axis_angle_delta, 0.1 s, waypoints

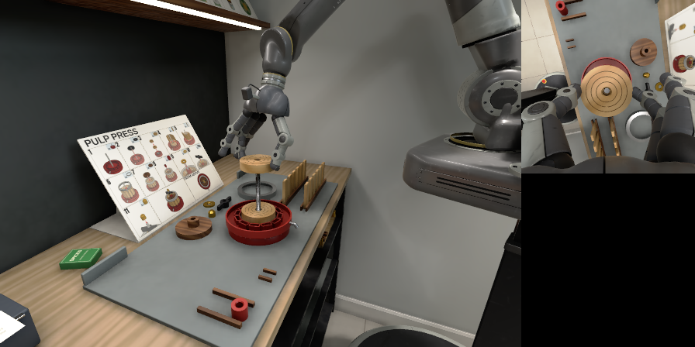R 442 336 214, -6 34 -94, 99 17 0, 84, tips 0 -57 176, 30 95 176, 0 50 178, -30 95 176. Base. Camera -89 778 429, 71 -61 -35, -65 -76 -2

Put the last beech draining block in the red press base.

position: 0.0 0.1 -3.7; rotation: 0.36 -0.85 -0.39 0.1; gripper: 7.0; thumb: 0.0 0.9 -0.1; index: 0.0 0.0 0.0; middle: 0.0 -1.4 -0.2; ring: 0.0 0.0 0.0
base: 0.0 0.0 0.0
